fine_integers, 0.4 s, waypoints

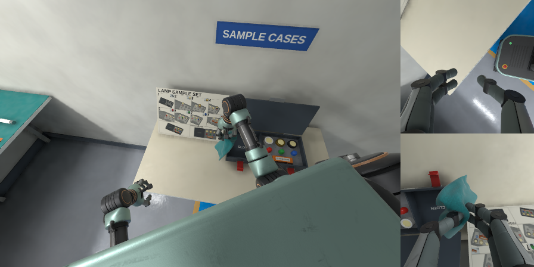R 464 -278 212, 1 3 -100, 49 87 3, 0, tips 0 -12 145, 12 4 146, -12 3 147. L 371 154 102, 29 -22 -93, -95 -13 -27, 36, tips 0 27 145, 12 -26 147, -12 -26 147. Base. Head -20 57. Camera 118 -24 887, 51 -19 -84, -34 -94 0
46423,-27764,21193,7975,30333,482,0,0,-1208,14516,1151,404,14625,-1152,344,14704,37066,15369,10188,-22623,20489,-5745,3582,0,2693,14531,1151,-2621,14687,-1151,-2577,14668,0,0,0,-3498,9985

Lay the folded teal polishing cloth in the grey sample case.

51621,-29287,18696,7721,30444,68,0,0,300,13857,1152,-676,14127,-1151,-910,14091,37001,15354,10215,-22621,20491,-5752,3626,0,2702,14528,1151,-2612,14693,-1152,-2587,14662,6,10,-1,-3496,9985
